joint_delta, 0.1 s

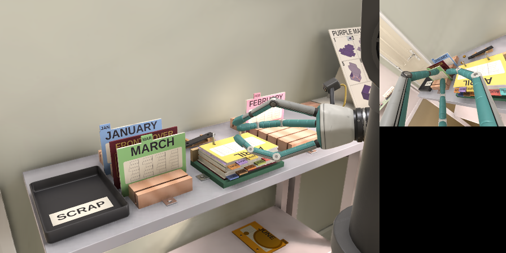R joints -35 33 -5 115 131 -20 49, 386 -140 905, 78 60 -16, 9 -36 -93, 21, tips 0 -17 199, 15 8 199, -15 8 200. Torso joints 532. Base. Camera -93 255 1144, 81 -47 -35, -51 -86 -2

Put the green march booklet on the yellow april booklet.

R563594438508460494531499t500500500i500500500m500500499 B500500500
